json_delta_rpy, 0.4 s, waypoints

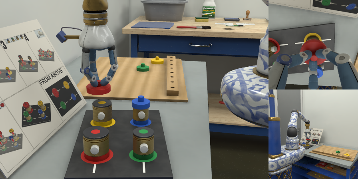R 559 202 132, 0 0 -100, -43 -90 1, 10, tips 0 -12 146, 13 7 146, -11 7 146. Base. Camera 313 980 399, 18 -92 -34, -98 -19 0

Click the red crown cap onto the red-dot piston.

{"arm": {"position": {"x": -28.4, "y": 114.7, "z": -3.8}, "rotation": {"roll": 0.2, "pitch": 0.1, "yaw": 1.1}, "grip": 0.00, "thumb": {"thumb_x": 0.0, "thumb_y": 10.7, "thumb_z": -5.1}, "index": {"index_x": -14.3, "index_y": -7.2, "index_z": -7.8}, "middle": {"middle_x": 13.8, "middle_y": -8.4, "middle_z": -8.6}}, "base": {"forward": 0.0, "left": 0.3, "turn_left": 0.0}}
